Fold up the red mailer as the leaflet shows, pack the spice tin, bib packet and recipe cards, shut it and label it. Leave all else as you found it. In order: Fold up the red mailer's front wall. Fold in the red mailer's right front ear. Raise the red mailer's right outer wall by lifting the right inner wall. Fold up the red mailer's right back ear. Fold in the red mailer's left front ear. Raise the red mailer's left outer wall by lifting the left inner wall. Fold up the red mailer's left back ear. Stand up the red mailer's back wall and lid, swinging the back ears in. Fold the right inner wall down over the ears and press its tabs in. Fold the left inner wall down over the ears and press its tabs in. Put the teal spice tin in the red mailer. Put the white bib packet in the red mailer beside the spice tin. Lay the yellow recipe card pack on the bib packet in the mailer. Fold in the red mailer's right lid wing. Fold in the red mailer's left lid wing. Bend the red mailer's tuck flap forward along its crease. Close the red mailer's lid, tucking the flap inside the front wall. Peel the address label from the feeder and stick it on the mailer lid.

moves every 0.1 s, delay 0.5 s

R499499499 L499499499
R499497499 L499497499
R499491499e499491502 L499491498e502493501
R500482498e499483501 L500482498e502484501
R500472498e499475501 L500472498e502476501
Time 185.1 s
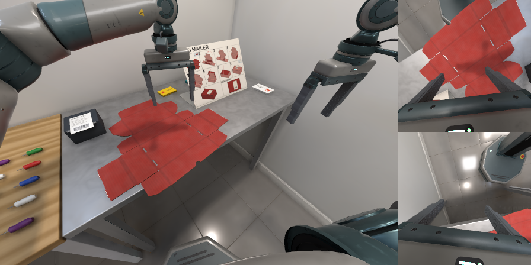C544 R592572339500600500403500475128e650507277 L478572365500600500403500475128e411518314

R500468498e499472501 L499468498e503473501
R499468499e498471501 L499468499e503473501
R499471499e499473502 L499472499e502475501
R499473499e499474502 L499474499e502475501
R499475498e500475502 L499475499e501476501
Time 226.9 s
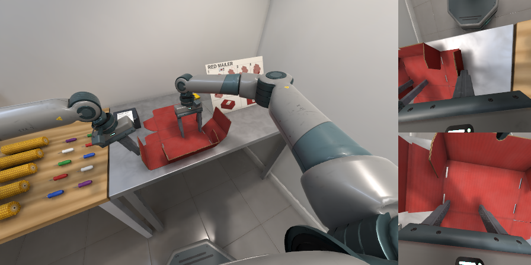C544 R493633383507599485409500458089e564555356 L438622343525596512413528460000e356550281

L500532500493500514500
L502523501493500514500
L503511502496500511500
L503504502498500506500
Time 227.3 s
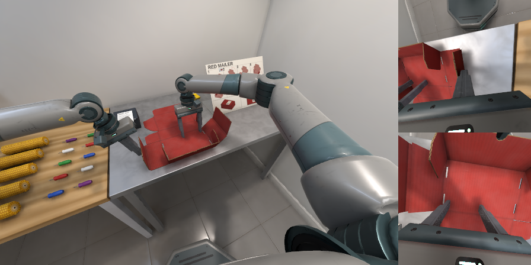C544 R493633383507599485409500458089e564555357 L438626343523597511412526459000e357552283

L504501503
L505497503501500497500
L506492503504500492500
L505485503507500485500
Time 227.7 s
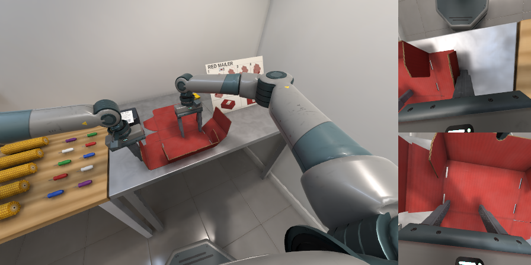C544 R493632383507599485409500458089e564555356 L438633342509600504410510458000e364551291

L508479504510500479500
L511476506512500476500
L515476508512500477500
L520478510508500483500
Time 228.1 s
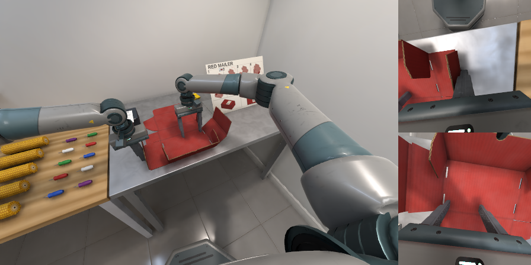C544 R493632383507599485409500458089e564555356 L439633343510599504410511458000e364551292

L525481512504500492500e503497505
L531486515499500501500
L533490516496500508500
L534493516495500511500
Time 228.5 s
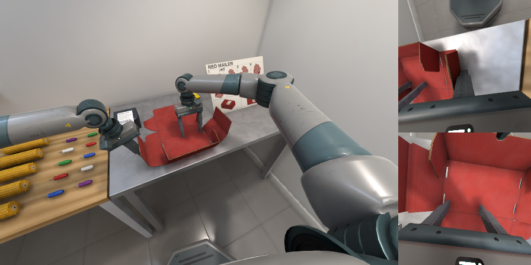C544 R493633383507599485409500458089e565555357 L442626344534593516416538461000e355556279

L531494515495500512500
L521496510496500509500
L508498504
L486501494
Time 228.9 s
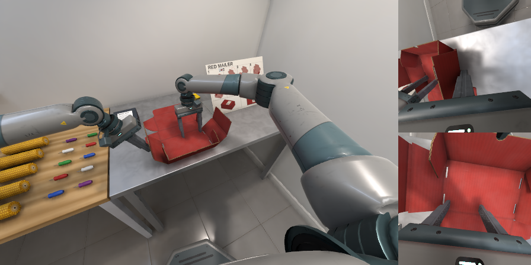C544 R493633383507599485409500458089e564555357 L451621348538591517417541462000e359553285

L467503485500500501500
L453506478499500502500
L450508480498499504500e473500469
L454510496497500507500e486496483
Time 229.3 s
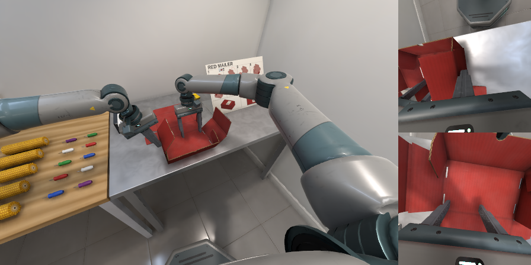C544 R492633383507599485409500458089e563555356 L458619352527596512413529460000e369548297

L460510516496500509500
L468510534494500511500
L475509545494500513500
L483513549493500516500
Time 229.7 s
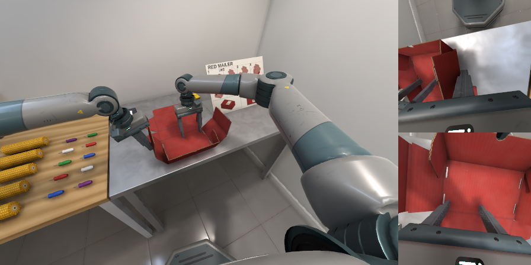C544 R493633383507599485409500458089e564555356 L445621346525596512413527459000e361549288

L488515547492500519500
L494512533494500515500
hold
hold
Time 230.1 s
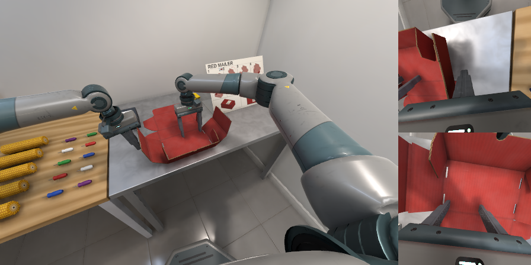C544 R493632383507599485409500458089e564555357 L433623355513599506410515458000e364547291

hold
hold
hold
hold
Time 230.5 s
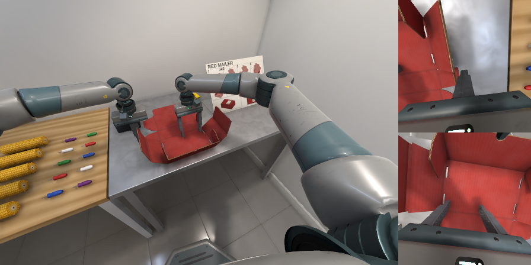C544 R492632382507599485409500458089e563554356 L429627367496600498409496458000e378546303

hold
L501501500
hold
hold
hold
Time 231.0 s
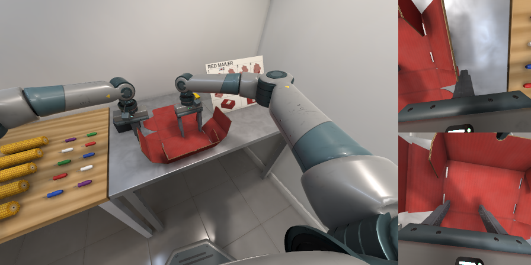C544 R492632383507599485409500458089e564555356 L429628367496600499409496458000e378546304

L501508501499500502500
L502515502498500503500
L503518502498500503500
L503514502
L506507503
L508503504
L508501504
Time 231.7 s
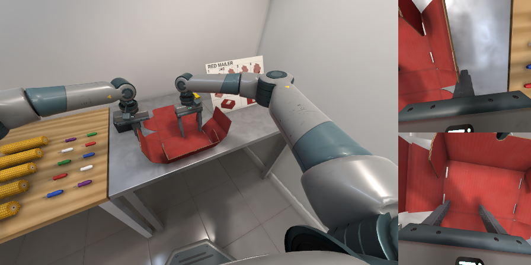C544 R493632383507599485409500458089e564555356 L430630367494600498409494458000e380547305

L506499503
L506494503502500497500
L507488503503500493500
L509481505506500487500e481495486
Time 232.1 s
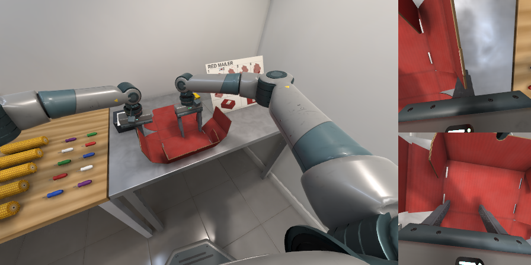C544 R493632383507599485409500458089e564555357 L431633368492600497410492458000e382549307

L513477506509500482500e473498479
L517476508510500479500
L521477510511500478500
L527483512509500481500
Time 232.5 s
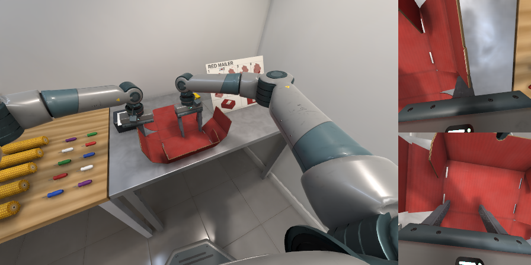C544 R493632383507599485409500458089e564555356 L432632368494600497410493458000e382549307

L532490514507500486500
L534497516504500490500
L533497516504500493500
L532500515504500492500
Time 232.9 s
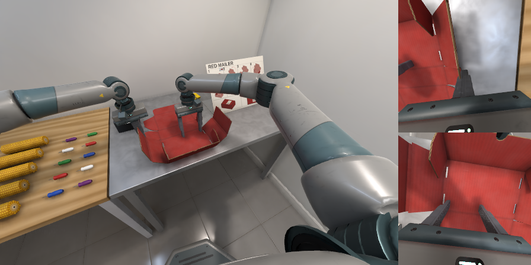C544 R493632383507599485409500458089e565555357 L435623370514599507411516458000e373548300

L532505515505500491500
L529512513505500489500
L525517512506500488500
L520521510504500491500
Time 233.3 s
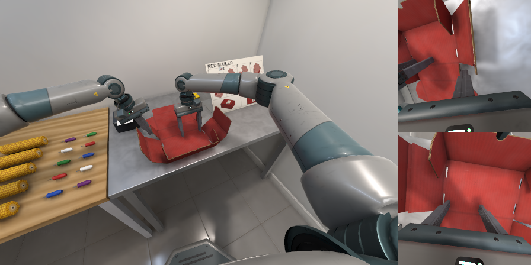C544 R492632383507599485409500458089e564554356 L445621375528595513414531459000e373551300

L515521507
L510518505
L506513503
hold
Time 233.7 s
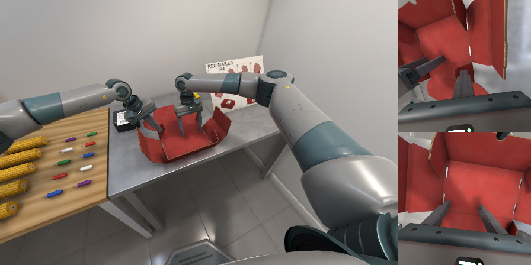C544 R492632383507599485409500458089e564554356 L455624379539590518418543462000e375558302

R501510498 L499501500500500501500
R501493498e497493501 L491485496497499505500e502481503
R500477496499499501466 L480467492494497510500
R498472488499500507500 L471451489488485512500
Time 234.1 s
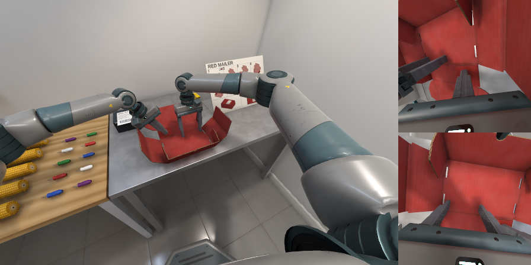C544 R493632383507599485409500458089e564554356 L459630381543588520420547463000e377563303

R495476478500501514460 L469447487484473512520
R494487471499503519465 L474455491480464511500
R490494471499503521483 L482467498478461511540
R487498472498502519500 L490478503476460511528
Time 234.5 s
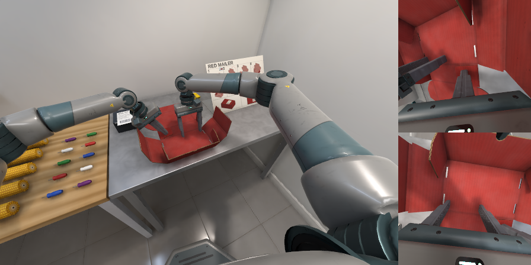C545 R493631381507599484409500458073e565553355 L457627380538591518418542460000e377558302

R485501473498501515495 L495485505475461511534
R483503472498500512500 L498490504475461510500
R481504473498500511497 L500494501477461509518
R480505473498500511500 L502501498480459508500
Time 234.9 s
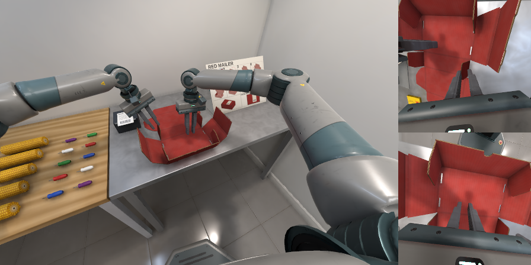C544 R490625374488598485410483460015e578554354 L447611377521597508435520426040e381543305

R480505474498501511495e507516497 L504507495483458508518
R480505473498501511500e507515497 L505513492485457508500
R481505475498500510500 L505515491486459507500
R486504481 L504512493491471505500
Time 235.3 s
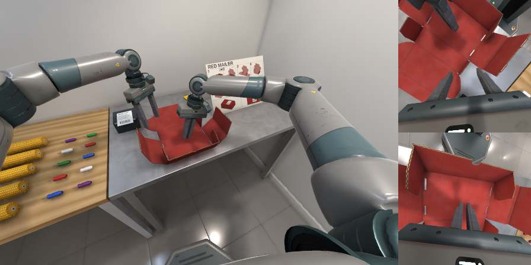C545 R484626364472594483414467461005e585559352 L446607379510598485476488404092e397539314

L501507496
R497499496500500501500 L500501498499495501500
L499500498500499500500
L500499499
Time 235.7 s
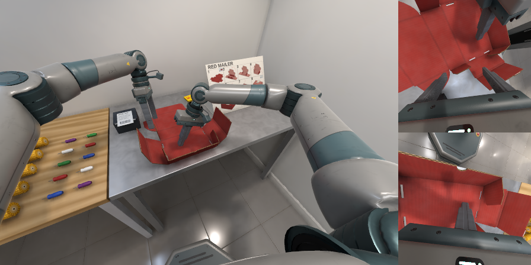C545 R478628356460590481418456463000e588564351 L448611377513595471527469409110e405542318

hold
L500499499
hold
R500500499
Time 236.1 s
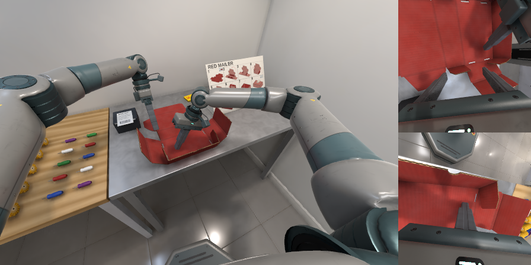C545 R476628354458589481420453463000e588565351 L448613376515594469540466415110e406543318

L499499497
L499498496e501499500
R501500498 Le502497500
L499498497
hold
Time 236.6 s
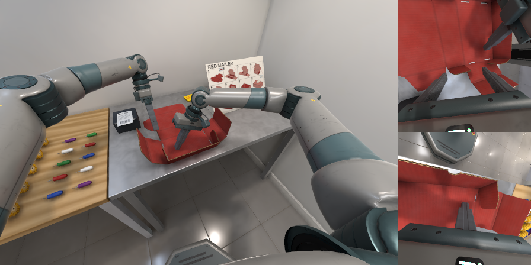C545 R476628354458588480420453463000e588565351 L448613377515594469540466415110e406543318

hold
hold
R499505500 L501508496500500500510
R499512500 L502517494
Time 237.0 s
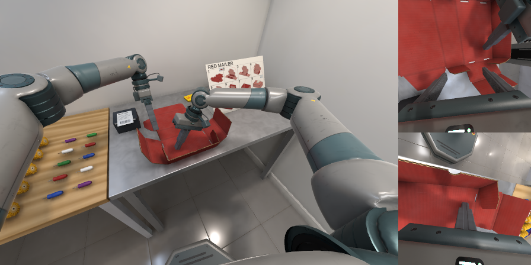C545 R476628353458588480420453463000e588565351 L448613376515594469540466415110e405542318

R499517500500501500500 L503523493
R499517499 L502521494
R500511499 L504514492
R500510498500500500500 L504506488
L504499489
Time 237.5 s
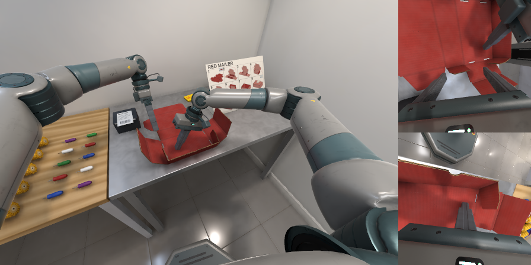C544 R476630354458588480420453463000e588566351 L448615375515594469540466415120e405543318

L504494490
L505490489
L506487486498501499500
L507485484
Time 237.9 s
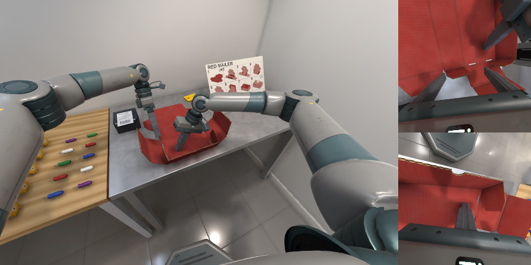C544 R476633354457588481420453463000e588568351 L449621373514594470540466415121e403546318

L508485482
L509486480
L510487477
L512490473498501499500
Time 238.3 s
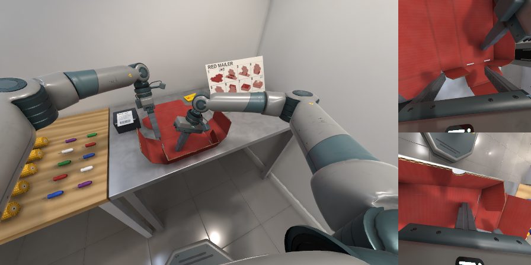C544 R476633354457588480420452463000e588569351 L450618371514595471540468414122e400543316

L513493471499500500500
L514498470502500501500
L514503470504500502500
L513508471504501502500
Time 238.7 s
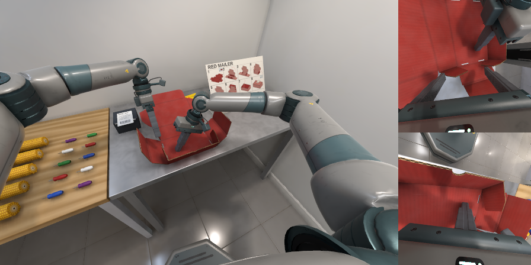C544 R476633354457588480420452463000e588569351 L452612366514595472540469414121e397539314

L511510473503501502500
L510512477501500501500
L508513480500500500500e496502498
L506513485
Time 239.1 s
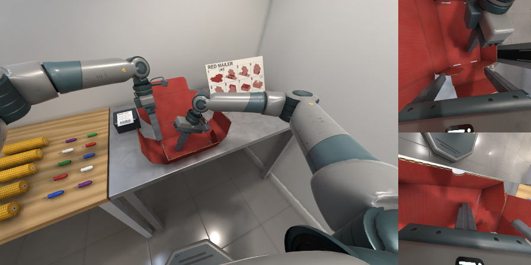C544 R476633355457588481420452463000e588569351 L457610358511597477541475412120e392535311

L503512490
L501510494
L500509496497500499496
L500510497500500501500
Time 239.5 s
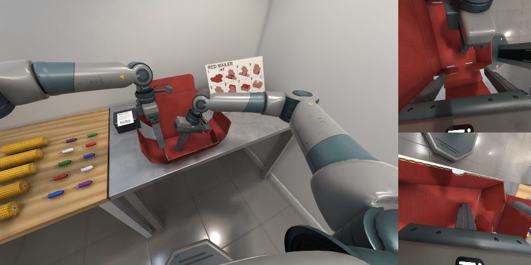C544 R476633355456588481420452463000e588569351 L460612351508598484542482411119e389532309

L499512499503500502487
L498511500504501503500
R500509499 L498510500503501502491
L497509502501500501500
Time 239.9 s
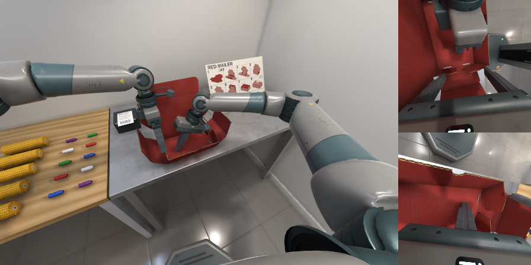C544 R476633355456588481420452463000e588569352 L461613349508599485542483411119e389532309

L497510503501500501492
L497510504502500502500
L497510503504500502494
L497511503505500503500
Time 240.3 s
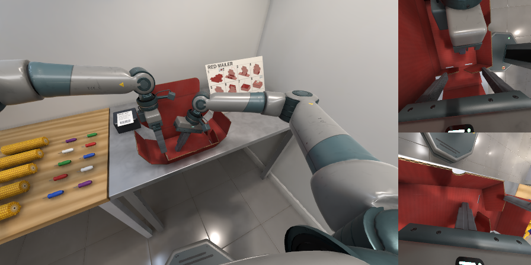C544 R476633355456588481420452463000e588569351 L461614350505600492542491410097e389530308

L498511502506500503488
L498511501
R501506499
R508492503 L500508498
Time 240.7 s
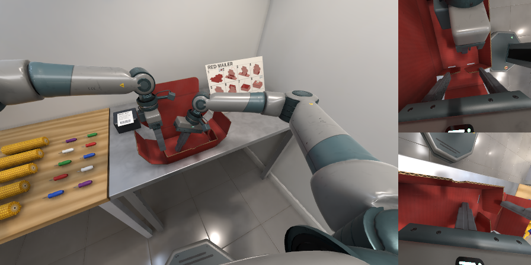C544 R476633355456588481420452463000e588569351 L460615352503600495542494409082e389530308

R518476507500500499510
R533465516501500498507
R543461523501500499506e530476492
R550464527501500498500e534478489
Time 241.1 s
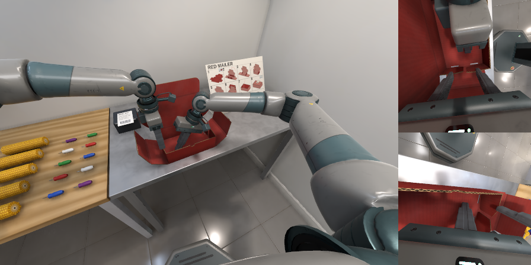C544 R476633355457588481420452463000e588569351 L459615353501600500542500409070e389529308

R552466529500500498508e533479488
R552467529
R552467530501500498504
R552467530
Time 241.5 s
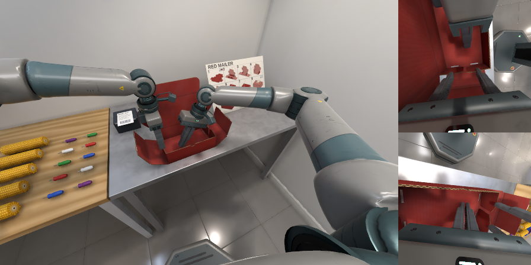C544 R485623359458589481420454463004e595563349 L459615352501600500542500409070e389529307

R552467530501500498504
R553470530
R553474529e518487489
R554485528497500506500
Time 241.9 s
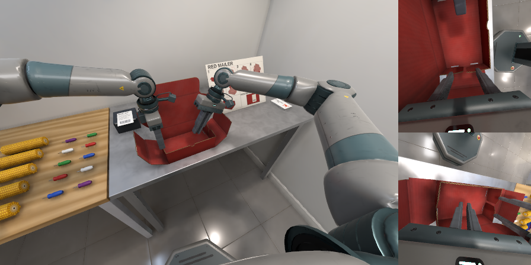C544 R503612369459589482419455463016e607556345 L459615352501600500542500409070e389529307

R553497526493500515500
R550514524490500521500
R544528521490500522500
R530543514492500518500
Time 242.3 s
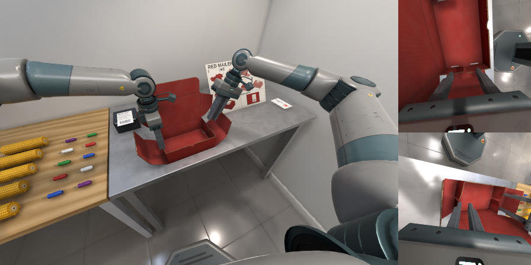C544 R522601380460590482418456463020e615552340 L459615352501600500542500409070e389529307

R514553506494500513500e499533497
R493556496497500508500
R479550490498500505500
R479533490
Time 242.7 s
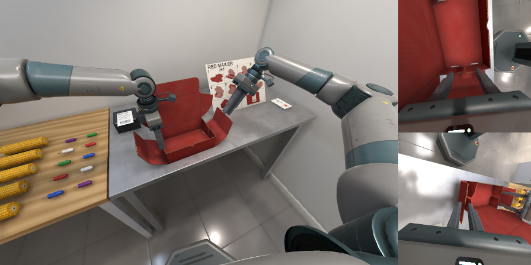C544 R539604389443578474429437468020e623559335 L459615353501600501542500409069e388529307

hold
hold
hold
hold
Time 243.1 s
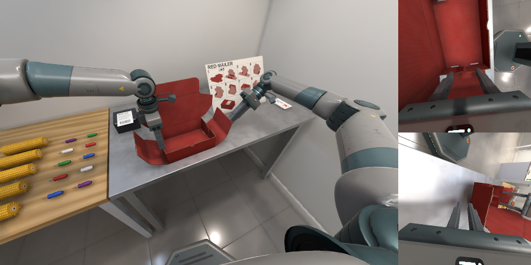C544 R540622389433568469439426471020e622570333 L459616352501600501542500409069e388529307

hold
hold
R499498499
hold
hold
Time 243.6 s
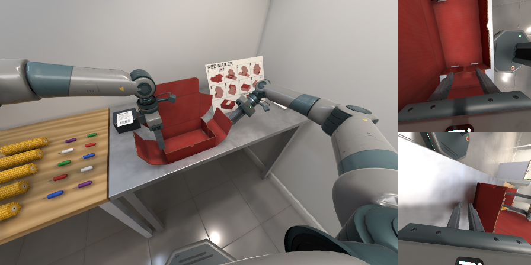C544 R537626388433567469439426472020e622573333 L459616353501600501542500409069e388529307

hold
R496497497
R492493495500500501526
R487489493499500502500
R484486492498500503518
R476483489
R469481485
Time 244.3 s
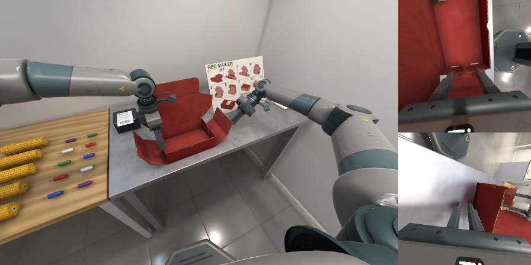C544 R537626388433567469439426472020e622572333 L459616353501600501542500409069e388529307

R463481483501500499500e494491506
R462484481503500497497
R467488483507500496500
R473492485511500495500
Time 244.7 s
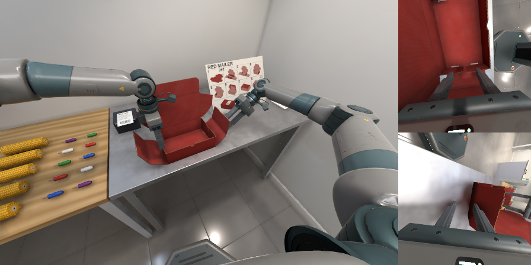C544 R533622386431565468441424473053e622572334 L459616353501600501542500409069e388529307

R478493487514500495500
R480494488515501495500
R484497490514501493500
R490500493514502491497
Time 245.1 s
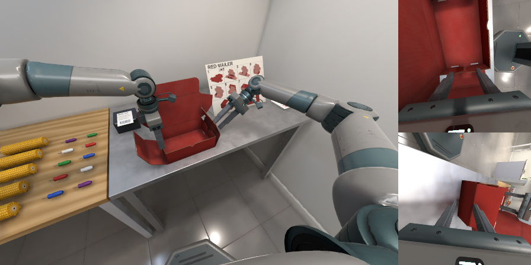C544 R521616380432567470439426472049e621569335 L459615353501600501542500409069e388529307

R495502495513503490500
R498503495513503490500
R498503495513503489500
R498503495514503489500
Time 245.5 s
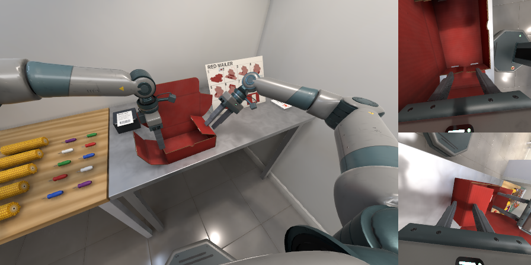C544 R513614376437575481435435461049e622565335 L459615353501600501542500409069e388529307

R498504496515505488500
R500506496517506488496e492487506
R501508496518506487500
R501509497518506488496
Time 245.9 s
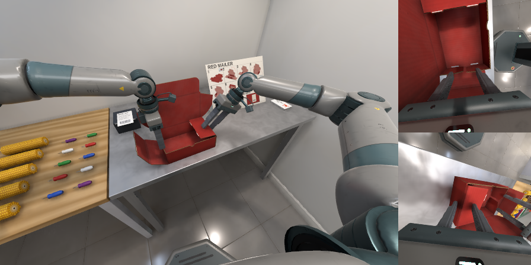C544 R512615375445584496427450454047e622560335 L459615353501600501542500409069e389529307

R501509497517506490500
R502509497516506493496
R502509497515506494500
R502509497514505496490 L501505497500501501460
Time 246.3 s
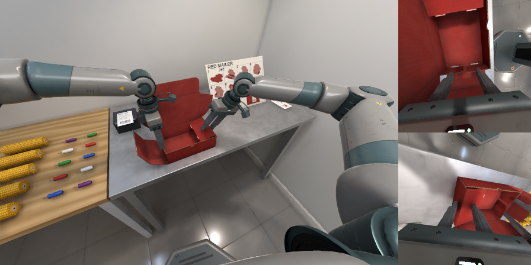C544 R512616373458589515418470451043e620556337 L459615353501600501542500409069e389529307

R504509498515505498490 L509492494502502502500
R503509497515503501490 L520477494505506503460
R507503499511502501490 L531469499505518503489e527477508
R509499500505501501490 L539473506503530504489
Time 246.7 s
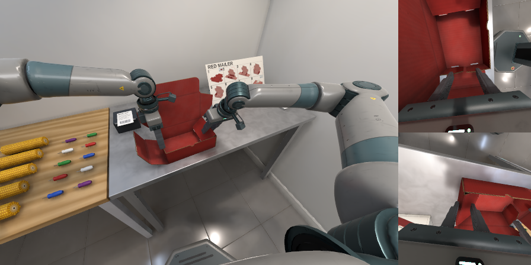C544 R512619373470588537412490453035e616556339 L459615353501600501542500409069e389529307

R508498501 L544482512501539504500
L546487516501542503489
R501504500 L545490518500543503500
R500509499500500499493 L544491520501543503500
